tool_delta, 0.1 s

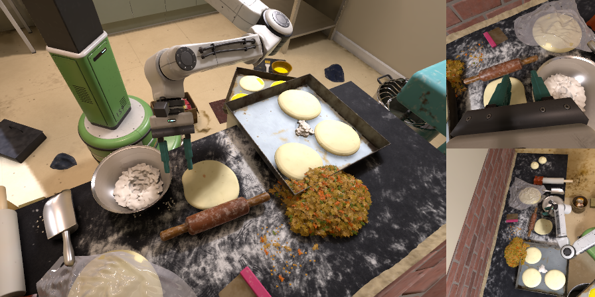R -85 505 318, 14 69 -71, -98 -2 -21, 42. Camera 653, 3 80 59, 100 -4 0

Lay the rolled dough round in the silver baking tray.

R482451486494508506497
